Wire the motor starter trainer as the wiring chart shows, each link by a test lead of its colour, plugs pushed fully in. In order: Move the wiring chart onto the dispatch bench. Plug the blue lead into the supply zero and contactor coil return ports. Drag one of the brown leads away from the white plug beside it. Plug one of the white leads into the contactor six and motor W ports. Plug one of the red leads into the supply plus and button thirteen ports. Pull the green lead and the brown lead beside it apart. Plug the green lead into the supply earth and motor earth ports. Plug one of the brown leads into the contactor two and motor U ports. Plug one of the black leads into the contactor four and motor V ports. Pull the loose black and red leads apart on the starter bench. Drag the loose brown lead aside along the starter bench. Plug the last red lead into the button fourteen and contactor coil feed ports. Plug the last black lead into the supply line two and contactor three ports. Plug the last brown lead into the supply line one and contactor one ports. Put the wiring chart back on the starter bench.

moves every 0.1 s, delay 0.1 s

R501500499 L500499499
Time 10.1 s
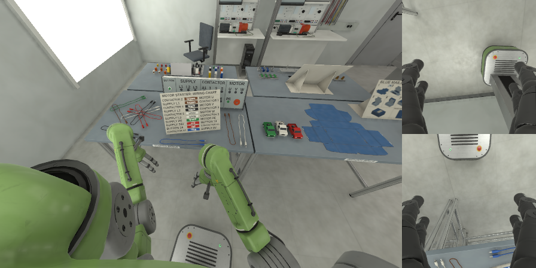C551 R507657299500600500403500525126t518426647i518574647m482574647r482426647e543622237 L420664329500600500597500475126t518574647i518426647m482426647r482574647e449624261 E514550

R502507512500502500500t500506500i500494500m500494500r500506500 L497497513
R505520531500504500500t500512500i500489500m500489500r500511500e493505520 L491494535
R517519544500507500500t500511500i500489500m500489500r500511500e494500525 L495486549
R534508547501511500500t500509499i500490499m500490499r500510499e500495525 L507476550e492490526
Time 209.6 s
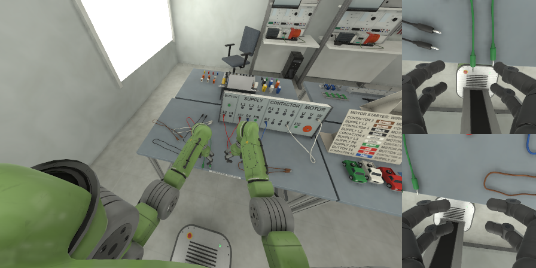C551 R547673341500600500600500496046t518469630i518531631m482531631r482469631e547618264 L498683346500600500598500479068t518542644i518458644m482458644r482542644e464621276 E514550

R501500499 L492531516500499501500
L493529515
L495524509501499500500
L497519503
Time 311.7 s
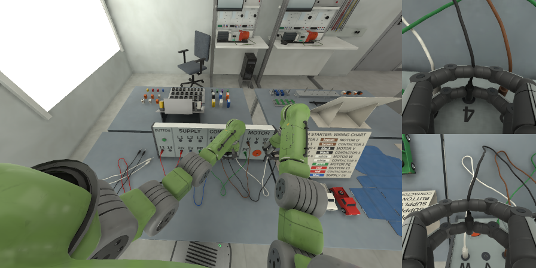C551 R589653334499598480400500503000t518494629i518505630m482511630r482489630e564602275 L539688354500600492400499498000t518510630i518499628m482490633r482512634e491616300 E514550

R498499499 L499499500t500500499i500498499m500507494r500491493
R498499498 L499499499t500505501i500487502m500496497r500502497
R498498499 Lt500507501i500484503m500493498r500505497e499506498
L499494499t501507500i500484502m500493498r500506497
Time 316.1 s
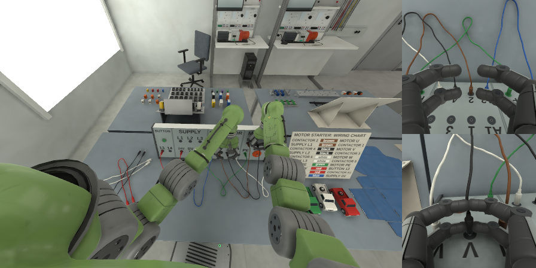C551 R580668357499598481400501506000t518494629i518505630m482511631r482489630e563607293 L528655335499599483400500503019t519518631i518482631m482482630r482518630e480606287 E514550

R499500509
R499500508
hold
hold
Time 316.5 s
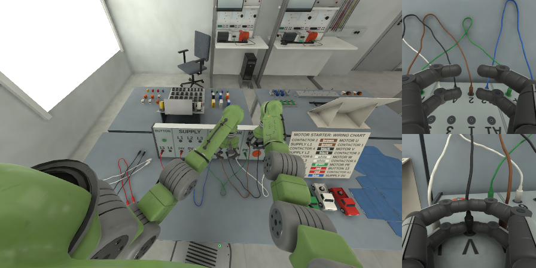C551 R580668360499598481400501507000t518494629i518505630m482512631r482489631e563605297 L528655336499599483400500503019t519518631i518482631m482482630r482518630e480606287 E514550

R500499502 L499499499t500503500i500497500m500497500r500502500
R500499500t500503497i500493494m500489493r500511493 L499499498t500508500i500492500m500492500r500508500
R499499499t500494501i500504499m500498498r500501498 L499499498t500513501i500487500m500487500r500513500
R499498500t500489502i500511501m500505500r500494500
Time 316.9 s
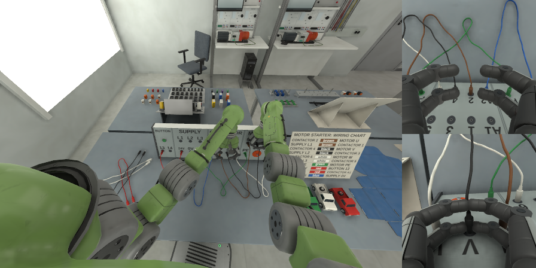C551 R580668359499598482400501506000t518494629i518505630m482512631r482489630e563606295 L528655335499599483400500503030t519523631i518477631m482477630r482523630e480605287 E514550

R499491500t500488502i500512500m500506500r500493500 Lm500494500
R499483497499500500500i500509501m500506500r500494501 L495500500501498500500r500502500
R499477485t500498500i500504500m500503500r500497500 L477499506502490501500t500500499
R500475473m500501500 L456499512503482502500
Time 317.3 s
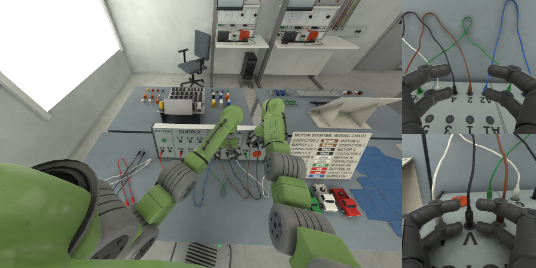C551 R580664358499598482400501506019t518482631i518517631m482517630r482482631e563604294 L526655334500599484400500501046t519531631i518469631m482469631r482531630e479605284 E514550

R510478462501500500500 L443499516504476503500
R523485456502500500500 L439500518504474504500
R535493454502500500500r500501500 L439500520504474504500e478511500
R543497456503500500500e513504466 L440500521504474503500e480516502
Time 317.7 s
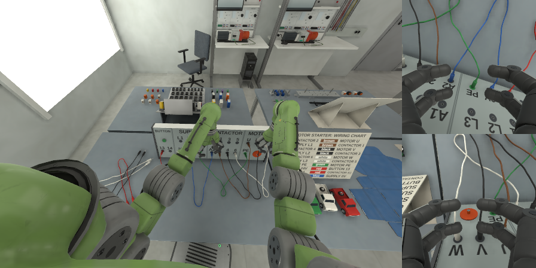C551 R587656343500599485400501506019t518482631i518518630m482518630r482482630e564606282 L504655343501599489406497467046t519531630i518469631m482469631r482531630e470606282 E514550

R547500457503500500500 L440501519504473503500e480514501
R548499457503500500500 L439500516504473503500
R547500456503500500500 L437501510504473502500
R546498456503500499500 L436500506504473502500
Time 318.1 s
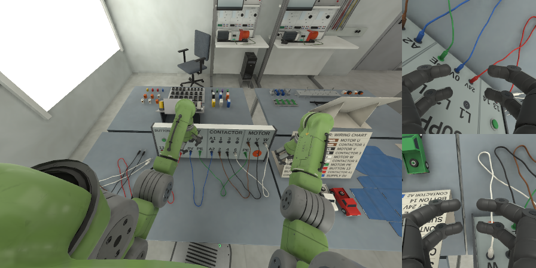C551 R606655326499600491400500506019t518482631i518518630m482518630r482483630e568608266 L478654350501600494425497434046t519531630i518469631m482469631r482531630e460611281 E514550

R545498456504500499500 L435500501504473502500
R546499457504500499500 L440500499504476501500
R546499457504500500500 L462500499502485501500
R543499460503500499500 L486501499501494501500
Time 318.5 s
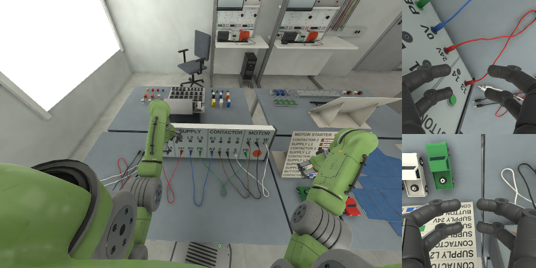C551 R626654309500600497400500506019t518482631i518518630m482518630r482483630e574610256 L454654352501600500454501411046t519531630i518469631m482469631r482531630e453612277 E514550

R527500475 L499500500
R511500490
hold
R498499499500500500500 L498500499
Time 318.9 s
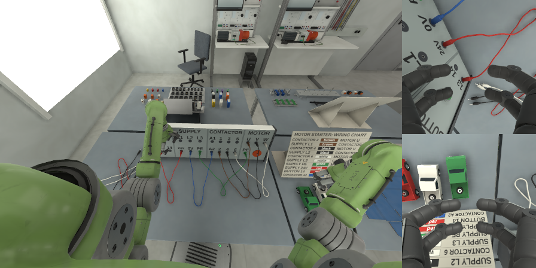C551 R635654300500600500400500506019t518482631i518518630m482518630r482483630e577610252 L452654352500600500456501410046t519531630i518469631m482469631r482531630e451612277 E514550

Le500509505
Re500499501 Le500510504
hold
hold
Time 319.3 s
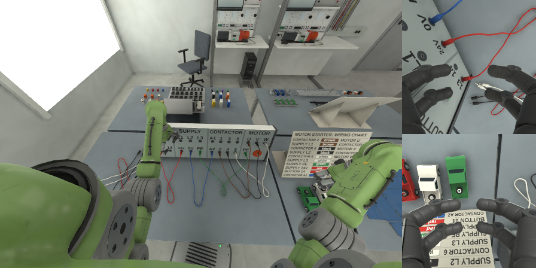C551 R635654300500600500400500506019t518482631i518518630m482518630r482483630e577609252 L452654352500600501455501410046t519531630i518469631m482469631r482531630e452614277 E514550

hold
B495502502
B487507505
B478512508
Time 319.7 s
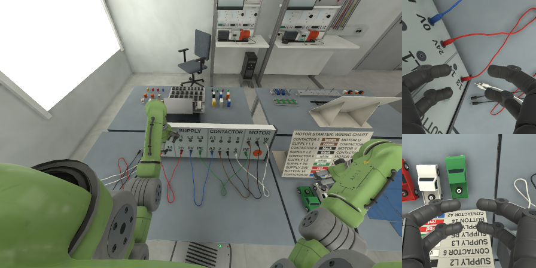C551 R634654300500600499400500506019t518482631i518518630m482518630r482483630e577609251 L452654351500600500455500410046t519531630i518469631m482469631r482531630e451614277 E514550

B469517511
B460521514
B453525517
B448528519
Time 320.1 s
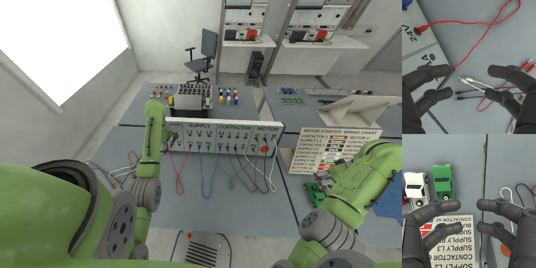C551 R634654299500600500400500506019t518482631i518518630m482518630r482483630e578609252 L451654351500600500455500410046t519531630i518469631m482469631r482531630e453614278 E514550

B443531521
B440532521
B438533522
B438532522
